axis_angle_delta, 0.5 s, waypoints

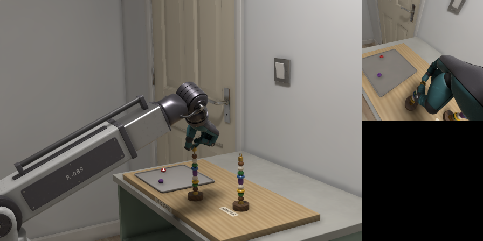R 645 118 175, -14 31 -94, 91 41 0, 0, tips 18 35 104, 19 58 104, 7 33 77, -8 30 70, -18 31 62. Base. Camera -90 -1268 615, 44 87 -22, 89 -45 -3

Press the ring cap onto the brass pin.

position: 0.1 0.0 -0.4; gripper: 0.0; thumb: 0.0 0.2 -0.1; index: 0.1 -0.3 -0.1; middle: 0.0 0.0 0.0; ring: 0.0 0.0 -0.1; little: 0.1 0.0 0.0
base: 0.0 0.0 0.0
